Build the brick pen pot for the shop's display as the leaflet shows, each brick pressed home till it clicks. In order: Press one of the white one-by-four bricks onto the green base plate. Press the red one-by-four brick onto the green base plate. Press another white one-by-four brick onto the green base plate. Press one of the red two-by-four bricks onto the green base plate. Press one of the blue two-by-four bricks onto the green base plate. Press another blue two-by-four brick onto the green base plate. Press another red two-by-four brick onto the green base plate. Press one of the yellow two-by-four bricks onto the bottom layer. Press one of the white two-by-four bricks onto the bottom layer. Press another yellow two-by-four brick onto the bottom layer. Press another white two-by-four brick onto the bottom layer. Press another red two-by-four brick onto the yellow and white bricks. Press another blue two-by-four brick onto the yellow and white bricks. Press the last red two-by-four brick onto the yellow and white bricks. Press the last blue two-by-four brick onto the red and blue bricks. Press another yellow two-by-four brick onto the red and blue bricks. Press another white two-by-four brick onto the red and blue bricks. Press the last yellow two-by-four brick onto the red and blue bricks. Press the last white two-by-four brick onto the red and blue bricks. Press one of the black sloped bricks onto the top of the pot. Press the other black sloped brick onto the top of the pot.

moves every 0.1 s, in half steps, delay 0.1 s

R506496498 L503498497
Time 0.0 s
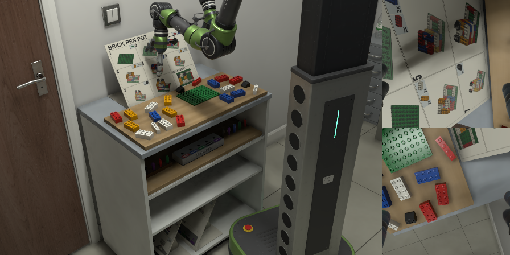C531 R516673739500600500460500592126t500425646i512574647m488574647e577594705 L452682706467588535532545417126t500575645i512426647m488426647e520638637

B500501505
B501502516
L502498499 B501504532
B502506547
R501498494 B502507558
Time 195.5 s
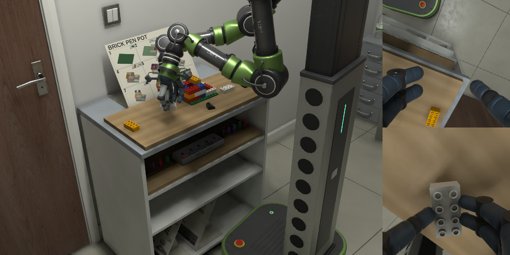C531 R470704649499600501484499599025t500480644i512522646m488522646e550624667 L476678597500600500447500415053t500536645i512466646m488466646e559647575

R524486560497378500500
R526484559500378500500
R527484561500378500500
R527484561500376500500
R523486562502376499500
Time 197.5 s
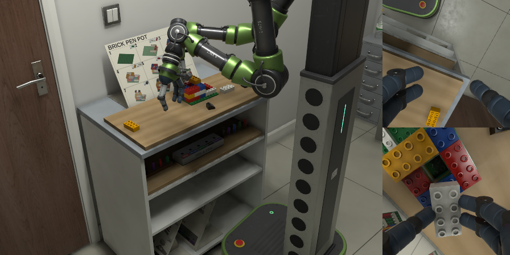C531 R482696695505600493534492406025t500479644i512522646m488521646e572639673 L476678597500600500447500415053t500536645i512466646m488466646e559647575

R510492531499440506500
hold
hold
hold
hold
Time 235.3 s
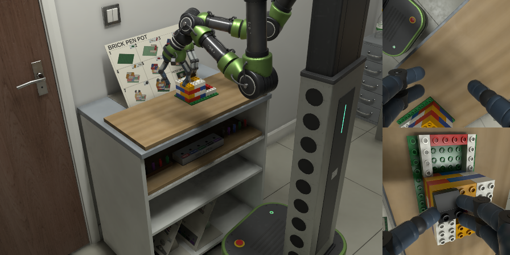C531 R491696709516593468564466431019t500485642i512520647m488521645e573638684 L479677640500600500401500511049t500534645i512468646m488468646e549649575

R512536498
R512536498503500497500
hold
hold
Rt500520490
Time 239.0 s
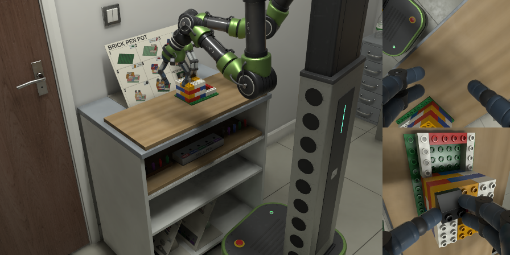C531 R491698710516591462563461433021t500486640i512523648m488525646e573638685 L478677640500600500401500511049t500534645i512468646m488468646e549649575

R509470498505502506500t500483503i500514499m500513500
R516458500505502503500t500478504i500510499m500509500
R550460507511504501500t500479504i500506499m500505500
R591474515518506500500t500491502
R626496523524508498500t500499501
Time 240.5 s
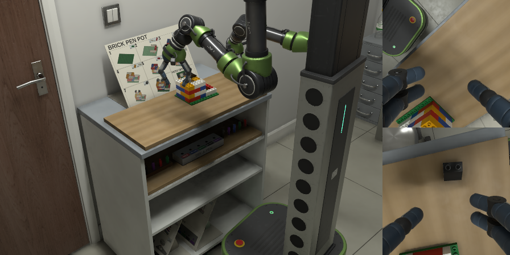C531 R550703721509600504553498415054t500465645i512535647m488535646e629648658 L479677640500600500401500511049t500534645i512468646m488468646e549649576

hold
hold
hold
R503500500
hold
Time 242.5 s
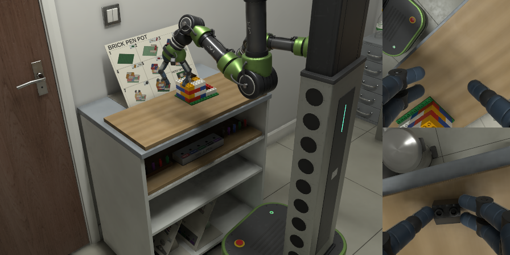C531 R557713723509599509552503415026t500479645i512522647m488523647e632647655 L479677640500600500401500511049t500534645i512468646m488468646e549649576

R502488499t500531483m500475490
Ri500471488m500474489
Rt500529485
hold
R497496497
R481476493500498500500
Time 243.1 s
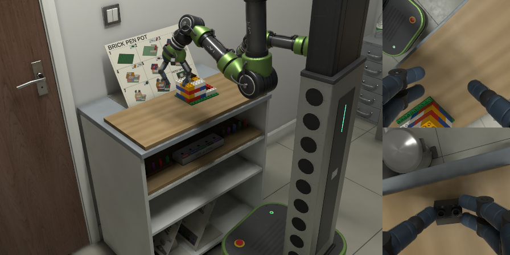C531 R557712723509599509552503415025t500481644i512523647m488523647e632647655 L479677640500600500401500511049t500534645i512468646m488468646e549649576

R454456486
R416440474497496500500
R381436463496494498500
R355438454494494499500
R344442450493492498500
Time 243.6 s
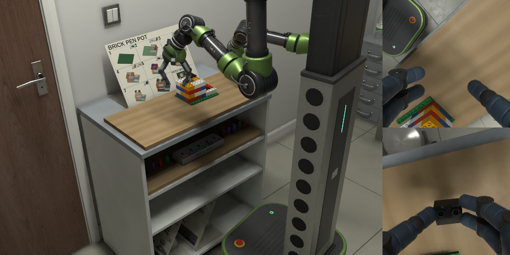C531 R541702718509599508555501416024t500481644i512523647m488523647e623649663 L479677640500600500401500511049t500534645i512468646m488468646e549649576

R340446448494492499500
R337446448494492499500
R339446447494494499500
R339446447493494501500
R337452448493492501500
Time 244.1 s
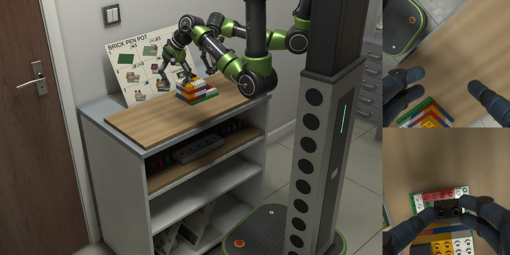C531 R509692708510599505559498419024t500481644i512523647m488523647e597648671 L479677640500600500401500511049t500534645i512468646m488468646e549649575

R341460450493492501500
R362484456494494499500
R390506464496496501500
R432516478498496501500
R467510488
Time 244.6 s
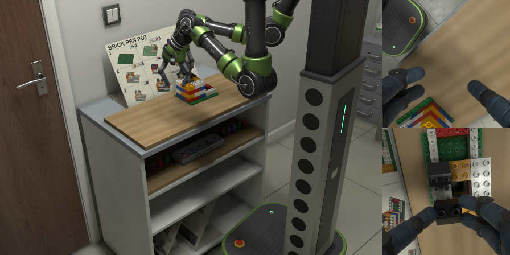C531 R483689700511599502562494422024t500481644i512523647m488523647e573640673 L478677640500600500401500511049t500534645i512468646m488468646e549649575

R491504495
hold
Rt500528486m500473488
hold
R503502500
R503512500
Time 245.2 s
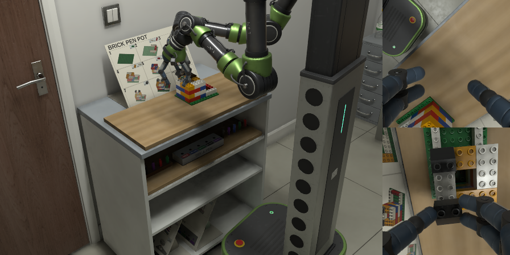C531 R481690699510599502562495422024t500481644i512523647m488523646e572639673 L479677640500600500401500511049t500534645i512468646m488468646e549649575

R504526502498502501500
R504532502
R506530501
R503524500
R503518500
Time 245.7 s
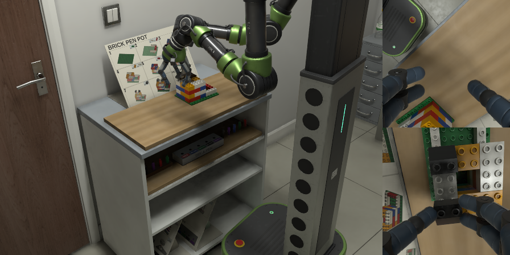C531 R481695699510600501562495422024t500481644i512523647m488523646e573639673 L479677640500600500401500511049t500534645i512468646m488468646e549649575

R502510499
R502504499
hold
hold
R503510500498500504500
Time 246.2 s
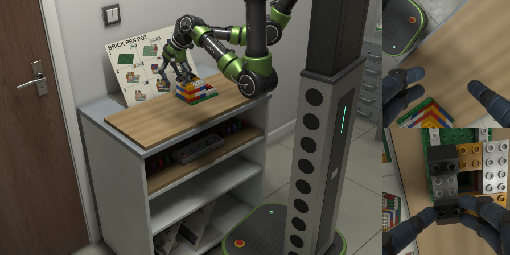C531 R481696699510600501562495421025t500481644i512523647m488523646e572639673 L479677640500600500401500511049t500534645i512468646m488468646e549649575

R503514500495500507500
R503520500493500511500
R503522500492502512500
R503524500492502509500
R503528500t500530484i500472489m500474490
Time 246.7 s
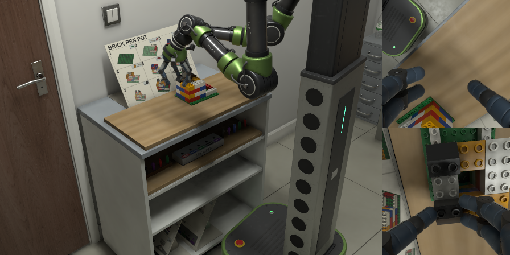C531 R481697700504600497562495421024t500481644i512523646m488523646e575640674 L479677640500600500401500511049t500534645i512468646m488468646e549649576

hold
hold
R502526499500500500500
R503526497
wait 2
R503514497500500497500t500515494i500485496m500486496
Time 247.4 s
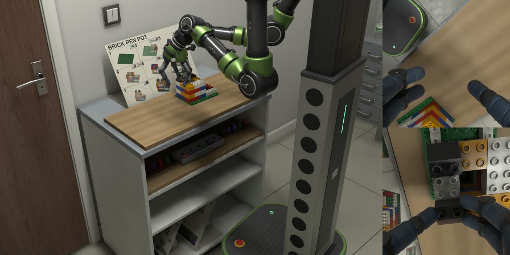C531 R481698700503600496562495422024t500483643i512524646m488524646e575641674 L479677640500600500401500511049t500534645i512468646m488468646e549649576

R503506497503500495500t500501500i500499500m500499500
R502500496506500492500t500499500i500501500m500501500
R502496496509500490500t500498500i500502500m500502500
R502492496508500491500t500497500i500503500m500503500
R503484497508500494500t500490501i500507500m500507500
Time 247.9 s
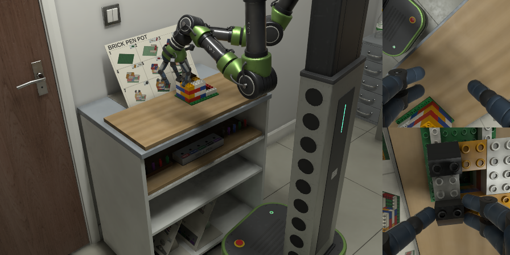C531 R481698700508600499562494422031t500479643i512527647m488527647e573640673 L478677640500600500401500511049t500534645i512468646m488468646e549649576

R505468496t500480502i500513500m500513500
R509446492504500505500t500484502i500510500m500510500
R522418476508500525500m500506500
R541398458513500547500
R553396448515500558500
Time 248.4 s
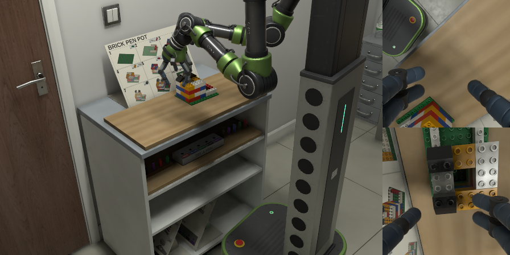C531 R483687697499600504562504421059t500462646i512538647m488538647e580643671 L478677640500600500401500511049t500534645i512468646m488468646e549649575

R556406446514498561500t500499500
R543434461510498544500
R525462477506498526500
hold
hold
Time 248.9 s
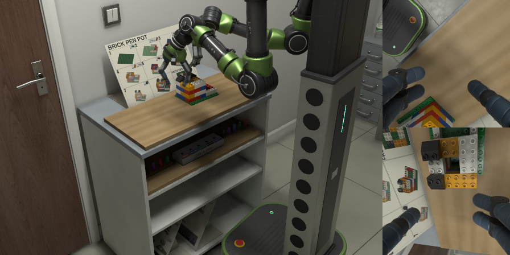C531 R490674690472595511558526423060t500461646i512538647m488538647e599648668 L479677640500600500401500511049t500534645i512468646m488468646e549649576

hold
hold
hold
hold
R504498499
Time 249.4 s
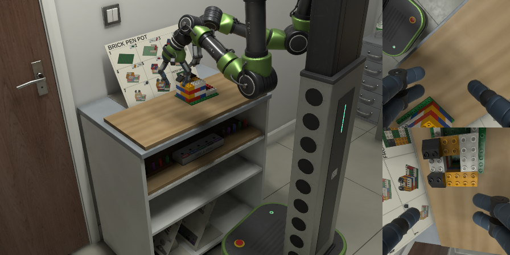C531 R490674690471595511558526423060t500461646i512538647m488538647e599648668 L479677640500600500401500511049t500534645i512468646m488468646e549649575

R504500499
hold
hold
hold
hold
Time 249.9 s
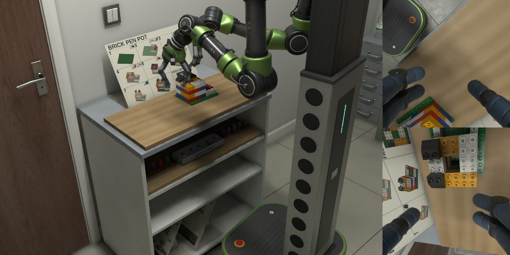C531 R490674690472595511558526423060t500461646i512538647m488538647e599648668 L479677640500600500401500511049t500534645i512468646m488468646e549649575

R503498500
R503498500
hold
hold
hold
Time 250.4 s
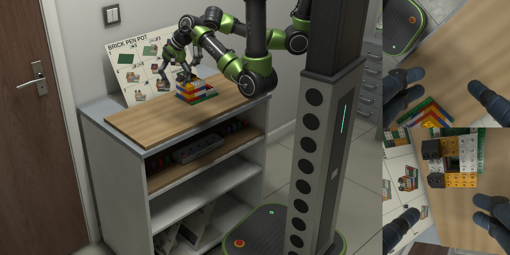C531 R490674690471595511558526423060t500461646i512538647m488538647e600648668 L479677640500600500401500511049t500534645i512468646m488468646e549649575

done
